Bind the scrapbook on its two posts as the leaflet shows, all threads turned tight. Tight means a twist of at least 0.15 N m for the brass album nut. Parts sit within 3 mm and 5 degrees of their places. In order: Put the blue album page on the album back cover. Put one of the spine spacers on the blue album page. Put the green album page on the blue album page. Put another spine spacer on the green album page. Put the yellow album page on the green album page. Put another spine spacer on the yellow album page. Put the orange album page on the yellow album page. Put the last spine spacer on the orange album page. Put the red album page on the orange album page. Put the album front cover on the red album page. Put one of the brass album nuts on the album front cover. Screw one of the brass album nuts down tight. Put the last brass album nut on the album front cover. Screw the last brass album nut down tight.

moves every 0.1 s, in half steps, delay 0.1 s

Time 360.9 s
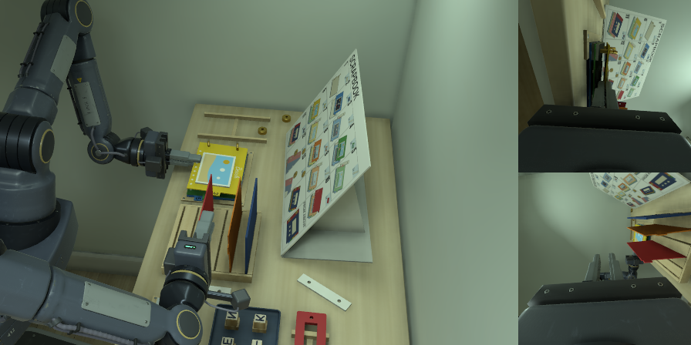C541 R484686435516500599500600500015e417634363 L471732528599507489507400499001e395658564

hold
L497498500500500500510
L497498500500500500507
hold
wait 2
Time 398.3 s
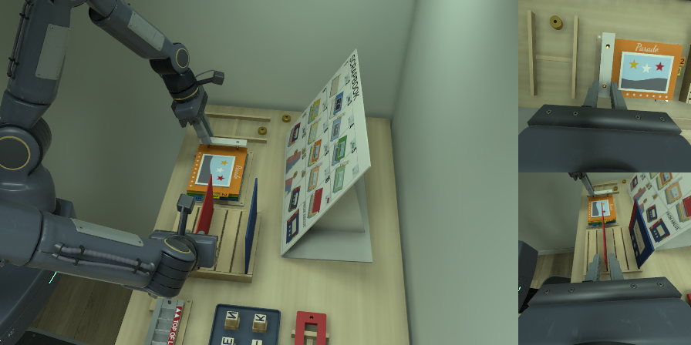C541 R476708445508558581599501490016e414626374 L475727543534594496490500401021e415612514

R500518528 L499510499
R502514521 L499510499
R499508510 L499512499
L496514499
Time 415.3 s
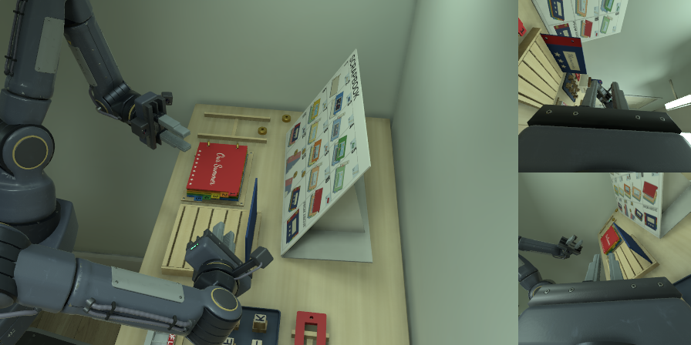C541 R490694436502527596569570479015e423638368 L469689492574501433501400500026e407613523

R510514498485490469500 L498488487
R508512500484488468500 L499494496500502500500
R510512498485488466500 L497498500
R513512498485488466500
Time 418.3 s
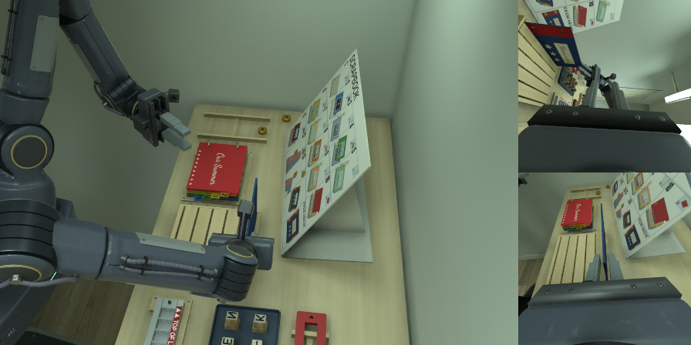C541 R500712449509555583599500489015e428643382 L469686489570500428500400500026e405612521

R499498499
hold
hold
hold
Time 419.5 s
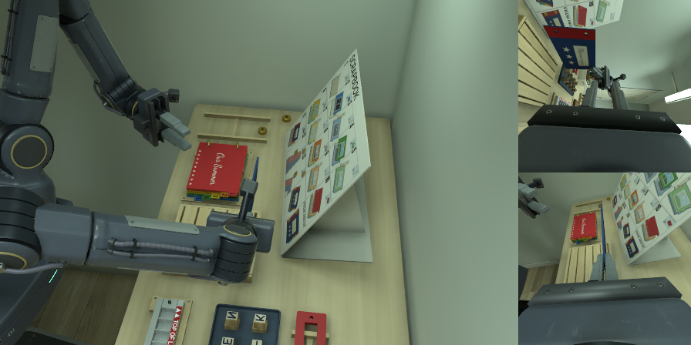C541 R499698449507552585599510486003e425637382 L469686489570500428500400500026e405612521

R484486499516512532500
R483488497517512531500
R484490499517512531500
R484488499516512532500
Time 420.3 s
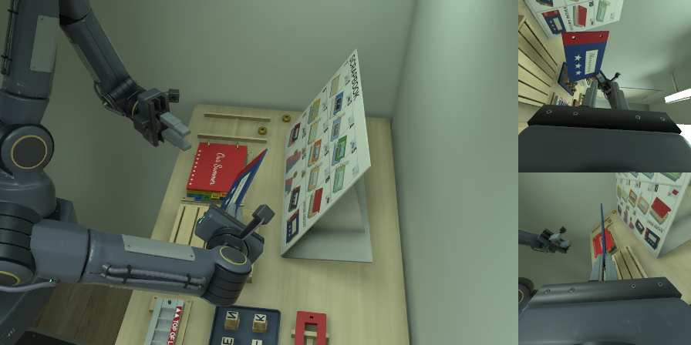C541 R494693449503533594579557478003e425638376 L469686489570500428500400500026e405612521

R486488497516512529500
R486488497515510531500
R486488497516512532500e496496496
R486488497516512532500e496496493
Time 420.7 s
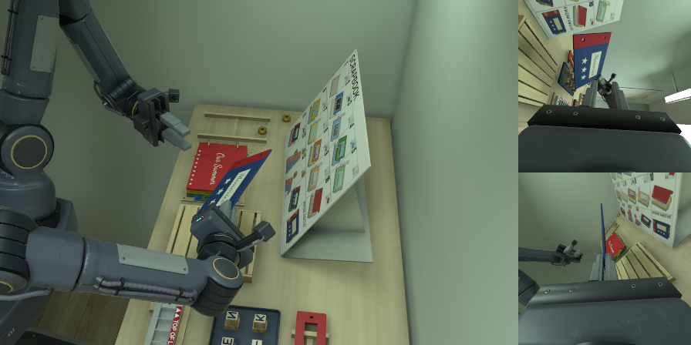C541 R491691449505523597561576479003e424638373 L469686489570500428500400500026e405612521

R487488499516512529500
R489488497516512532500
R487488496516512532500 L501498493
R487488496516512532500 L508498486
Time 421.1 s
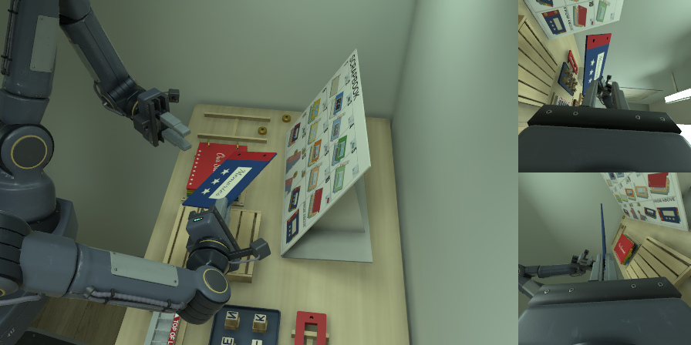C541 R489689448509513599540590484003e423637371 L469686489570500428500400500026e405612521

R487488496517512531500 L514498480
R487488499517510531500 L515498481
R489488497515510531500 L514498483
R490490496515510528500 L511498483
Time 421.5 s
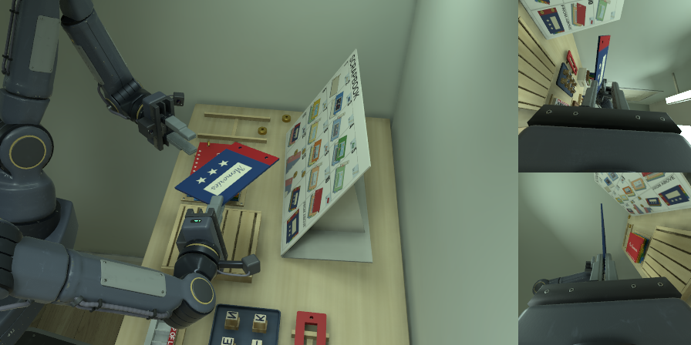C541 R487687448516504599517598493003e421636368 L473686486570500428500400500026e406612521

R490492496512510522500 L512498481
R491494497509506517500 L518498478
R494494500504504510500 L522498474
L528500468
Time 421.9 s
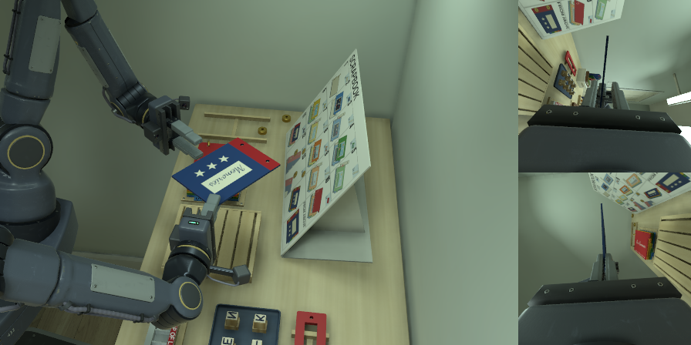C541 R486686447521500598501600499003e419635366 L476686482570500428500400500026e408612521

L526498470
R497498497 L521498473
L511498483
L503498491
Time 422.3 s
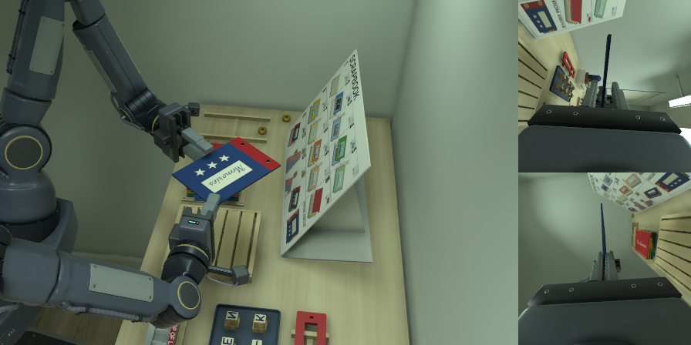C541 R486686447522500598500600500003e419634366 L482686476570500428500400500026e411613521

hold
hold
L499498499500500500474
hold
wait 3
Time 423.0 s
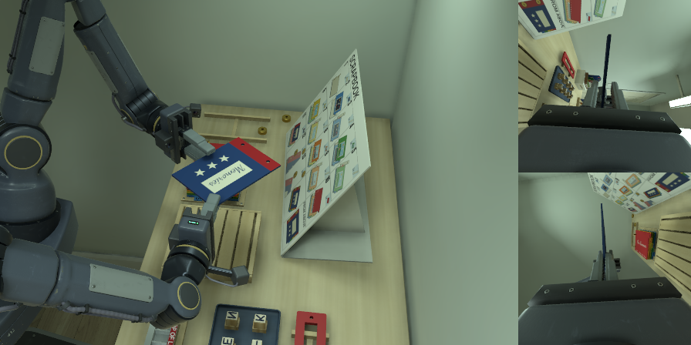C541 R486686447522500598500600500003e419634366 L482686475570500428500400500016e411614521

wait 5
R497498500500500500512
hold
hold
hold
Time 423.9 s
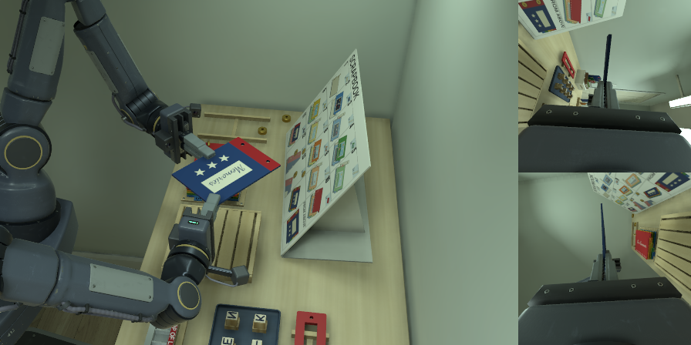C541 R486686447522500598500600500004e419634366 L482686475570500428500400500003e411614521

hold
hold
R496500490
R494500477
R489498462 L494502509500496500500
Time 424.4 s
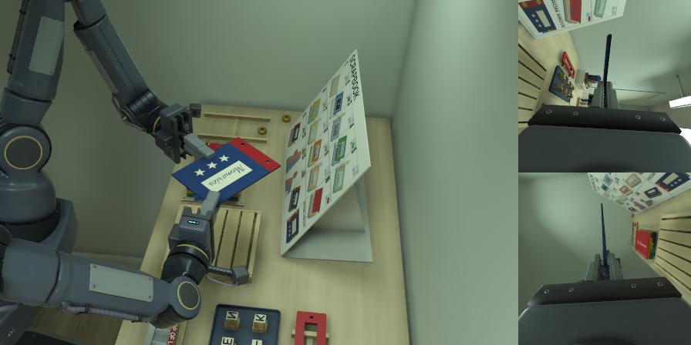C541 R486686447522500598500600500015e419634365 L482686475570500428500400500003e411614521

R486498451 L492508523500490500500
R485498452 L488516544497482500500
R489498462 L484522562496474501500
R493498479 L480528578496468504500
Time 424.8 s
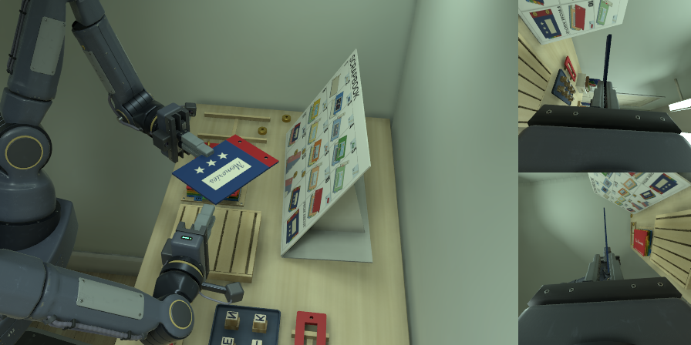C541 R484686438522500598500600500015e416633361 L481688480575500433501400501003e412614522

L479532585496466504500
R497500497 L479534588496464504500
L477534589497464503500
R499498499 L476534588497464503500
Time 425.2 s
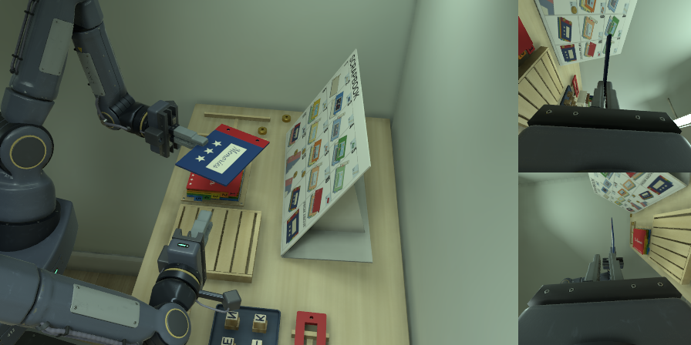C541 R483686435522500598500600500015e415633360 L477695498588501453503400504003e413617526

L476536591496462504500
L476546585496464504500
L477564575496468501500
L484578557497476503500e542588566
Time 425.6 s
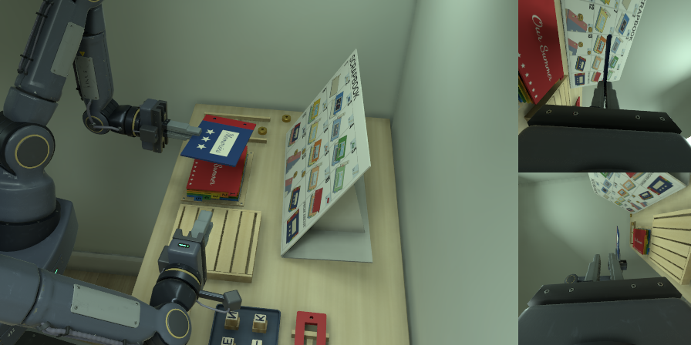C541 R483686435522500598500600500015e415633360 L472703516597503478505400508003e417623533

L491584533499486501500e539596563
L493574513
L496554501
L499530499
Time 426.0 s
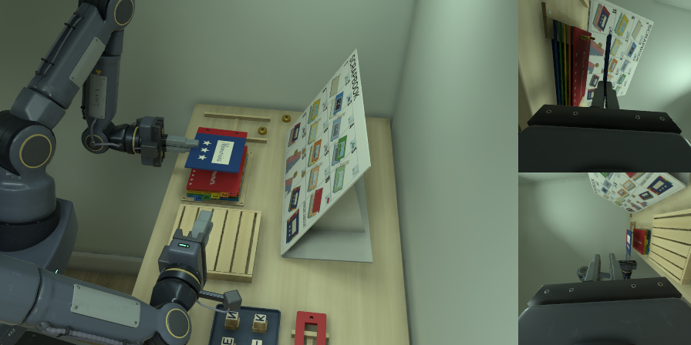C541 R483686435522500598500600500015e415633360 L470720525599503490504401510003e425643546

L499512499
hold
hold
L497500497
L500504497
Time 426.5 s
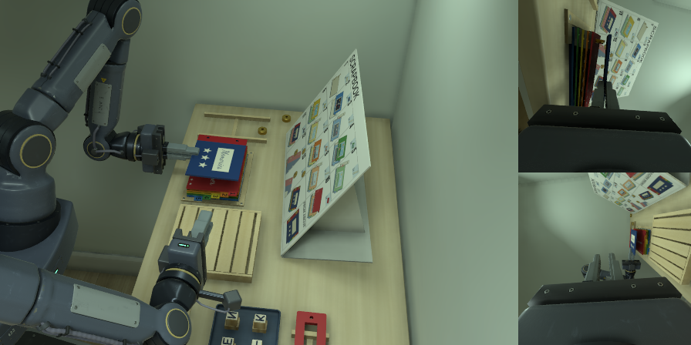C541 R483686435522500598500600500015e415633360 L470724525599503489504401510003e427648548

L500508497
L499510499
L497508500
L499508499
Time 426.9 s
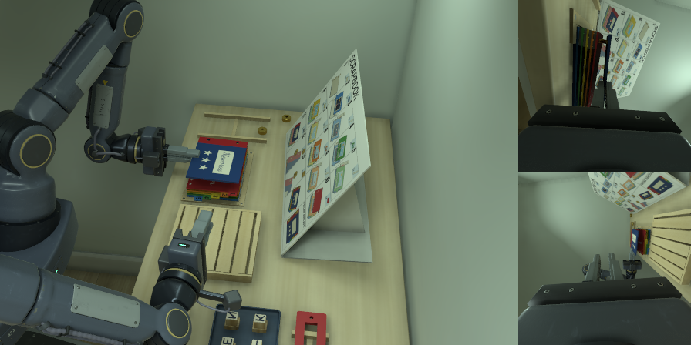C541 R483686435522500598500600500015e415633360 L470726525599503489505401510003e428650549

L499504499
hold
hold
L497498500500500500510
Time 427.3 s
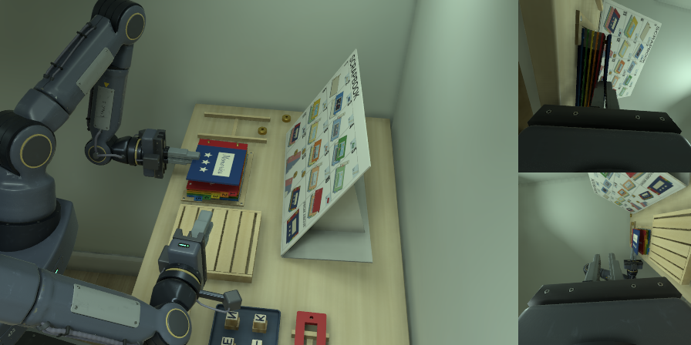C541 R483686435522500598500600500015e415633360 L470727525599504489505401510003e428651549

L497498500500500500506
hold
hold
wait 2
L493498496
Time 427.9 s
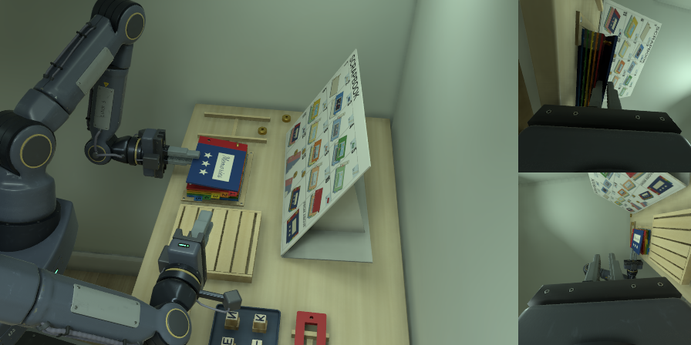C541 R483686435522500598500600500015e415633360 L470727525599504489505401510008e428651549

L486496492
L477496489
L474496489e487508513
L476496490e479508516
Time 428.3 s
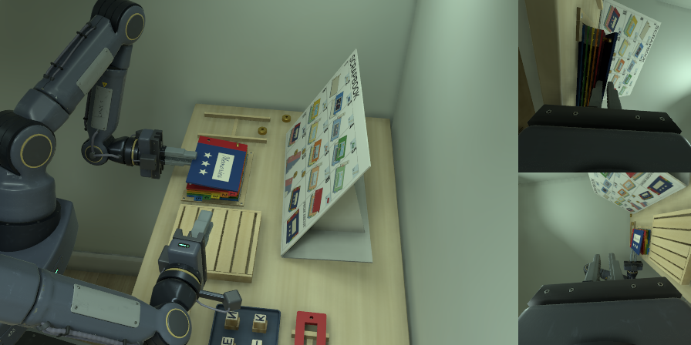C541 R483686435522500598500600500015e415633360 L468727524599504489505401510008e428652550

L477496492e480506514
L482498493e483506512
hold
hold
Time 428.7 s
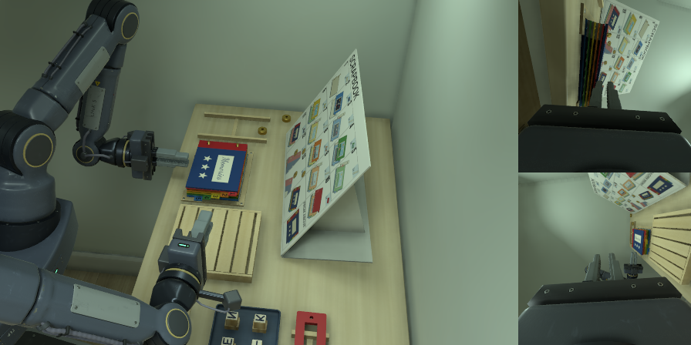C541 R483686435522500598500600500015e415633360 L464727522599504490505401510008e424653553

hold
L501508499
L506516497
L507514498
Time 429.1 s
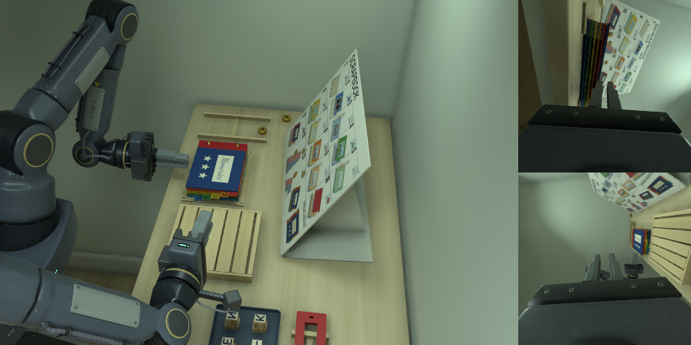C541 R483686435522500598500600500015e415633360 L464728522599504489505401510008e424654553

L507506498
L504500499
L504498499
hold
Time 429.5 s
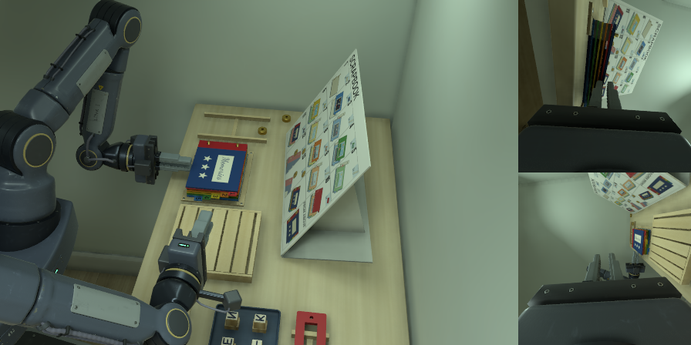C541 R483686435522500598500600500015e415633360 L466730522599504489505401510008e425656554

hold
L499498499
hold
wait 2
L486486500500500500528
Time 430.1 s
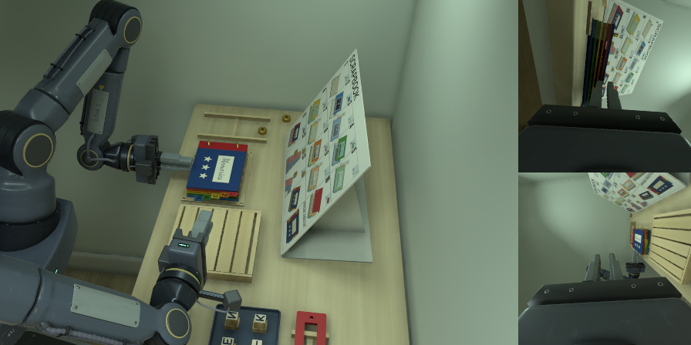C541 R483686435522500598500600500015e415633360 L466730522599504489505401510008e425656554

L476470502
L482440505500498503500
L500420508500498508500
L520438519497496520500
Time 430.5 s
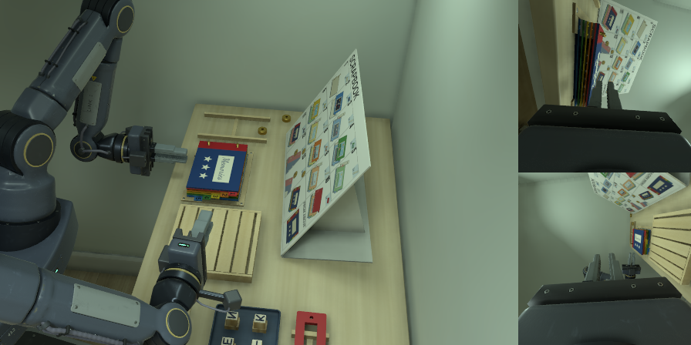C541 R483686435522500598500600500015e415633360 L463721523599505490506401510016e422649552

L534474531498494531500
L542498540496492538500
L542506540496492538500
L539508540496490538500
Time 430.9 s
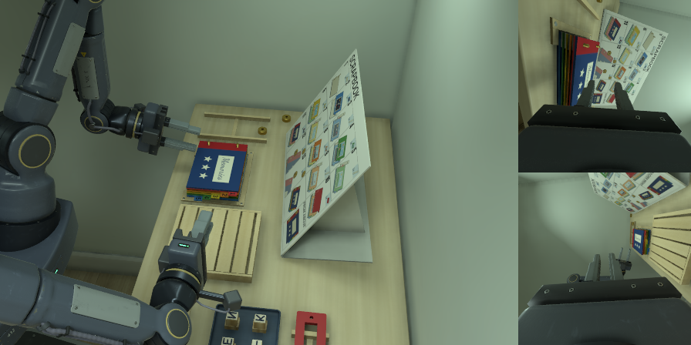C541 R483686435522500598500600500015e415633360 L471717529596527494528405513036e415624535

L540508539496490538500
L537508539496492538500
L537508539495492540500
L536508538495492540500
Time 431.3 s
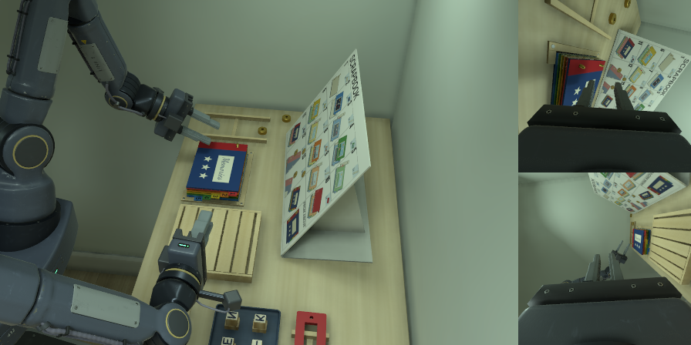C541 R483686435522500598500600500015e415633360 L480719538585552498552416518036e409615525

L535506536496492538500
L529504533498492534500
L526504531499492530500
L525504529499492527500
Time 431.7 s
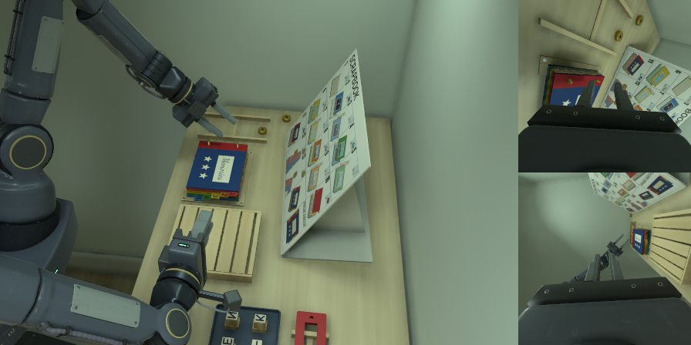C541 R483686435522500598500600500015e415633360 L487720545569572500570433524036e408613522

L527504529498492528500e551508477
L527504529496492530500e566510466
L530504529495492534500e573518465
L530504535495492537500e580528469
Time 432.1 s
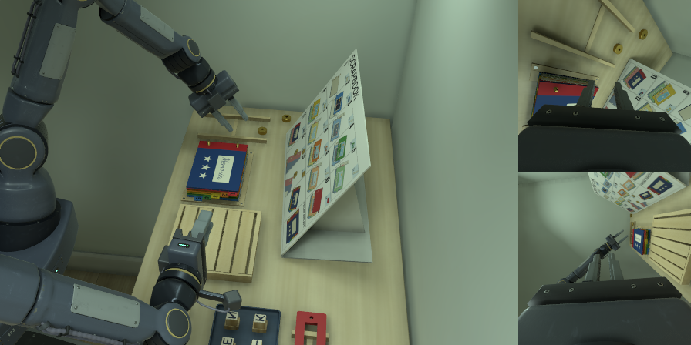C541 R483686435522500598500600500015e415633360 L494721552553585502581449529036e417615518

L530504538496492538500
L533502538498490540500
L532502536499490538500
L535500536496492538500
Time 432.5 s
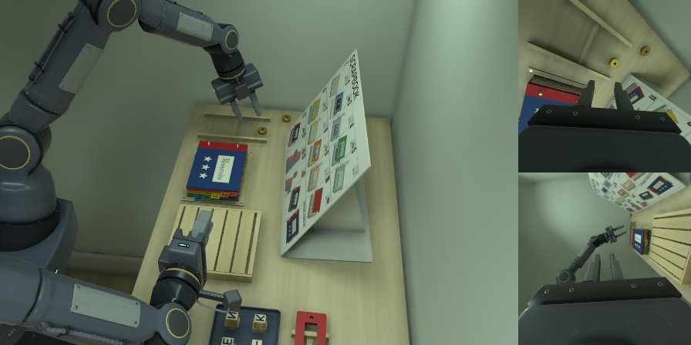C541 R483686435522500598500600500015e415633360 L501722560527596502590474535036e434623513

L530512535496492535500
L527530529498492531500
L519542518497496520500
L509542508500498508500
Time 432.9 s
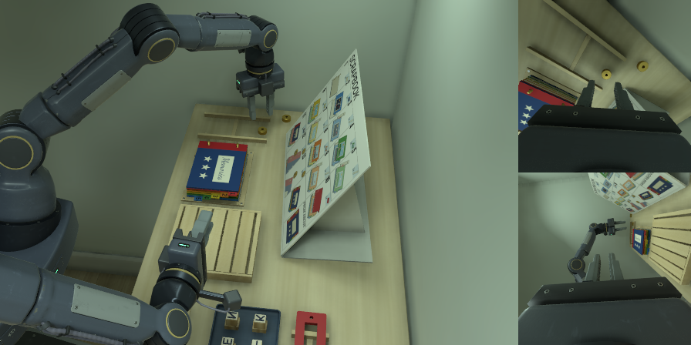C541 R483686435522500598500600500015e415633360 L507727567502600500591498541036e450641515

L500528503
hold
L499500499
hold
